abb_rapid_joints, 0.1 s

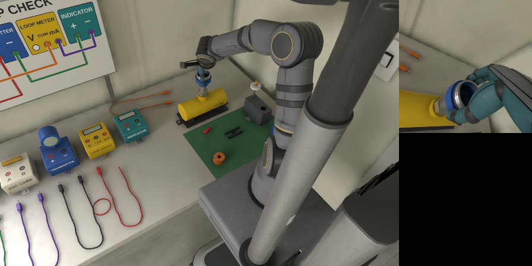R joints 36 23 39 109 -61 35 75, 537 -55 185, -2 2 -100, 85 -53 -3, 51, tips 14 9 104, 18 74 105, 3 73 105. Torso joints 579. Base. Camera -177 400 882, 54 -34 -77, -52 -85 0
MoveAbsJ [36.5,23.2,39.5,108.5,-61.0,34.7,75.1], vmax, fine, tool0;
g_MoveTo 51.3;
Set_thumb [13.6,9.2,104.5];
Set_index [17.9,73.6,105.2];
Set_middle [3.1,72.6,104.9];
Set_torso [578.6];
Set_base [0.0,0.0,0.0];

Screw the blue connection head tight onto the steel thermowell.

MoveAbsJ [20.4,31.7,32.4,94.0,-60.2,65.3,108.3], vmax, fine, tool0;
g_MoveTo 36.4;
Set_thumb [15.5,19.0,104.2];
Set_index [17.5,63.9,105.1];
Set_middle [3.2,66.8,104.5];
Set_base [0.0,-0.1,0.0];
